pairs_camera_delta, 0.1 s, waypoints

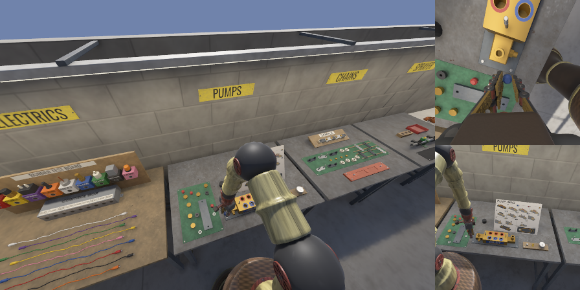R 54 440 948, -1 72 70, 61 56 -56, 22. Base. Camera 1058, 0 -72 -69

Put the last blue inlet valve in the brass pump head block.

position x=+43 y=-35 z=-4 rotation rx=-0.1 ry=-5.1 rz=-5.6 grip=-5 | base forward=+0 left=+0 turn_left=+0.0
